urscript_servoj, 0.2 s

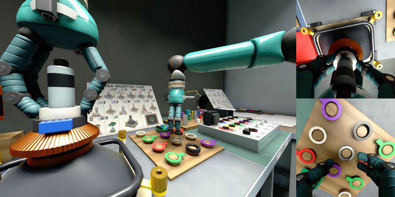R joints 108 61 -74 97 92 -87 -91, 544 -163 72, 0 0 -100, -87 50 0, 46, tips 0 -32 145, 12 31 146, -12 31 146. L joints 138 65 -84 131 -63 82 12, 342 93 183, -4 0 -100, 16 -99 -1, 38, tips 0 28 145, 12 -27 146, -12 -28 147. Torso joints 365. Base. Head -7 2. Camera 183 -11 197, 99 -12 -4, -12 -99 0
servoj([1.8870, 1.0714, -1.2846, 1.6874, 1.6097, -1.5253, -1.5805]) # right
rq_move(162) # right
set_thumb([0.000, -0.032, 0.145]) # right
set_index([0.012, 0.031, 0.146]) # right
set_middle([-0.012, 0.031, 0.146]) # right
servoj([2.4124, 1.1417, -1.4627, 2.2819, -1.1072, 1.4254, 0.2103]) # left
rq_move(177) # left
set_thumb([0.000, 0.028, 0.145]) # left
set_index([0.012, -0.027, 0.146]) # left
set_middle([-0.012, -0.028, 0.147]) # left
set_torso([0.365])
set_base([0.000, 0.000, 0.0000])
set_head([-0.1211, 0.0361])

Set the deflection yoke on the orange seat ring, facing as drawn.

rq_move(161) # right
set_thumb([0.000, -0.032, 0.146]) # right
set_index([0.012, 0.032, 0.146]) # right
set_middle([-0.012, 0.032, 0.146]) # right
servoj([2.3958, 1.1385, -1.4701, 2.2925, -1.1314, 1.4116, 0.2190]) # left
rq_move(206) # left
set_thumb([0.000, 0.023, 0.144]) # left
set_index([0.012, -0.023, 0.145]) # left
set_middle([-0.012, -0.024, 0.146]) # left
set_head([-0.1198, 0.0373])
